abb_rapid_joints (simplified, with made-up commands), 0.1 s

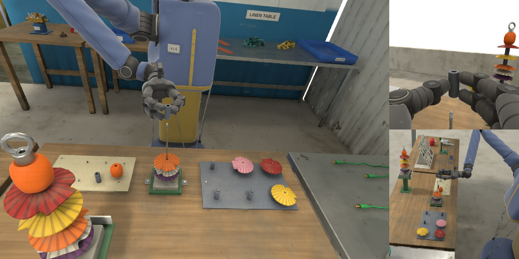R joints 126 30 -146 131 39 -72 -172, 822 -46 317, 97 25 0, 25 -97 -1, 12, tips 0 -18 176, 15 16 177, -15 17 178. Torso joints 565. Base. Camera 1361 -14 655, -80 8 -60, 4 100 9
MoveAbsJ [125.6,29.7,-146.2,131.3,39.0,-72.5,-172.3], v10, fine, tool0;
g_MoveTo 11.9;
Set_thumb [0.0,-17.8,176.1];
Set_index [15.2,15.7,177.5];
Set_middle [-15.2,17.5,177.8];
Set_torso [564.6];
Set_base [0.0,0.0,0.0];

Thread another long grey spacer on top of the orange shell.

MoveAbsJ [125.4,28.7,-147.3,131.2,41.9,-72.9,-173.8], v100, fine, tool0;
g_MoveTo 0.0;
Set_thumb [0.0,-9.5,172.6];
Set_index [15.2,9.8,175.1];
Set_middle [-15.2,10.1,175.2];
Set_torso [561.7];
